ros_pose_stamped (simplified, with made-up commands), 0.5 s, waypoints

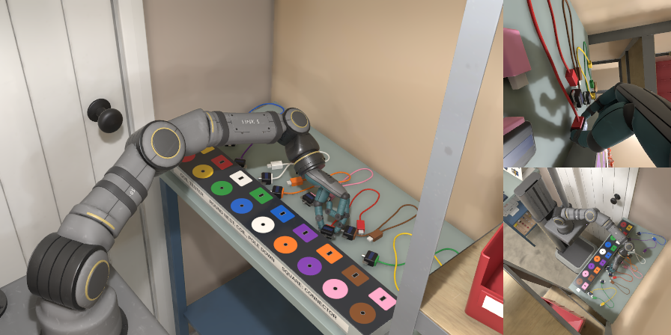R 561 -83 883, -45 -40 -80, 39 -89 23, 10, tips 13 23 104, 13 55 105, 5 37 55. Base. Camera -155 -722 1838, 48 59 -65, 78 -62 1
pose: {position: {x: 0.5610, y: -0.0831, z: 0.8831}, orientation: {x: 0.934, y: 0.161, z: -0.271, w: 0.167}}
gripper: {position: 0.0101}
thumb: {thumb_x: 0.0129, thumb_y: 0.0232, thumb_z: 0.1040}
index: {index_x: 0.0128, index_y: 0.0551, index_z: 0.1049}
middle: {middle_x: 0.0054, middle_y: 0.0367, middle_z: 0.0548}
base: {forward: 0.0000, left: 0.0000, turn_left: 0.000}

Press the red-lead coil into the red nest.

pose: {position: {x: 0.5625, y: -0.0844, z: 1.0001}, orientation: {x: 0.945, y: 0.202, z: -0.216, w: 0.138}}
gripper: {position: 0.0000}
thumb: {thumb_x: 0.0152, thumb_y: 0.0465, thumb_z: 0.0952}
index: {index_x: 0.0166, index_y: 0.0323, index_z: 0.0956}
middle: {middle_x: 0.0054, middle_y: 0.0377, middle_z: 0.0524}
base: {forward: 0.0000, left: 0.0001, turn_left: 0.001}
